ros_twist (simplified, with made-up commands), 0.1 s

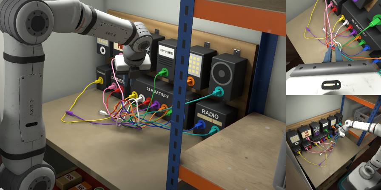R 514 117 204, 27 45 -85, 86 -51 0, 11. Camera -288 -744 667, 65 64 -40, 71 -70 4

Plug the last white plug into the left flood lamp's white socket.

twist: {linear: {x: -0.004, y: 0.285, z: -0.032}, angular: {x: -0.07, y: 0.07, z: 1.20}}
gripper: {position: 0.007}
